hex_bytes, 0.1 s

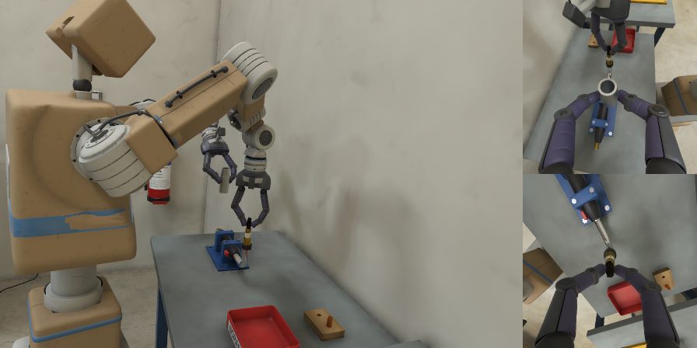R 3 346 943, 0 100 0, 99 0 -13, 9, tips 0 -13 146, 0 13 146. L -86 270 1086, 38 71 -60, -85 0 -53, 19, tips 0 17 145, 0 -18 146. Base. Camera 537, 2 22 98, 99 -10 0

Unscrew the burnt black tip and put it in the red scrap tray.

8018037FB7FC7FB8AFE11800800800800800800800800800800800800F81800800800800800800800800800
